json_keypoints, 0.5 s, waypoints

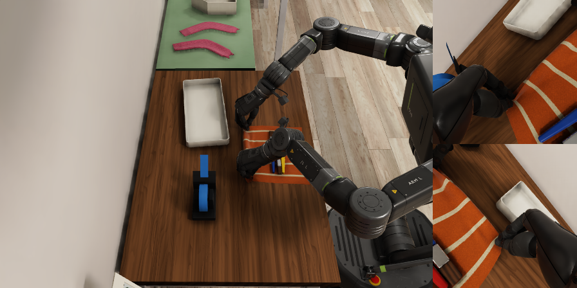R 618 -108 18, 0 0 -100, 93 36 0, 0, tips 17 49 124, 25 46 124, 6 50 127, -10 43 56, -22 42 51. L 611 107 17, 0 0 -100, -99 16 0, 0, tips 16 -40 124, 25 -48 125, 7 -49 126, -10 -43 56, -22 -42 51. Base. Camera 664 954 1078, 4 -68 -74, -100 -5 -1
{"right": {"points": [618.2, -107.8, 138.0, 609.2, -111.4, 18.0, 627.8, -104.2, 18.1], "thumb": [16.5, 48.9, 123.6], "index": [24.6, 46.3, 124.4], "middle": [5.8, 50.1, 126.8], "ring": [-10.2, 43.2, 55.9], "little": [-22.0, 41.7, 50.7]}, "left": {"points": [610.9, 106.8, 136.6, 600.9, 108.1, 16.6, 620.7, 105.0, 16.6], "thumb": [15.9, -40.2, 124.4], "index": [25.2, -48.5, 125.2], "middle": [6.6, -49.1, 126.5], "ring": [-10.5, -42.6, 55.9], "little": [-21.9, -41.6, 50.9]}, "base": [0.0, 0.0, 0.000]}

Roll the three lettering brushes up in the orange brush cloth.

{"right": {"points": [624.6, -105.3, 136.3, 595.9, -116.1, 16.3, 653.2, -94.6, 16.2], "thumb": [15.2, 17.7, 123.3], "index": [24.1, 71.2, 125.7], "middle": [6.7, 74.4, 124.8], "ring": [-10.1, 40.3, 65.6], "little": [-21.0, 38.6, 59.2]}, "left": {"points": [617.4, 106.1, 135.2, 588.2, 110.6, 15.2, 646.2, 101.4, 15.1], "thumb": [14.8, -20.5, 124.1], "index": [22.2, -75.9, 124.3], "middle": [6.5, -73.5, 124.7], "ring": [-10.4, -40.6, 63.2], "little": [-21.0, -39.6, 57.5]}, "base": [0.2, 0.2, 0.001]}
